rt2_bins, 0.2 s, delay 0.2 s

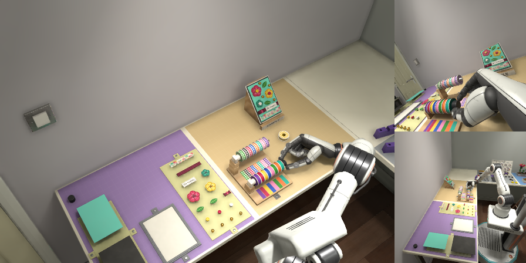R 470 -252 863, -4 92 -38, 97 13 21, 11, tips 22 43 177, 22 88 179, 9 64 89, -14 61 80, -32 59 72. Base. Camera -205 461 2147, 58 -27 -77, -43 -90 0

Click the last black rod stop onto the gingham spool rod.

0 129 116 138 125 126 130 225 128 125 128 127 132 128 128 127 134 128 125 132 128 127 130 128 128 128
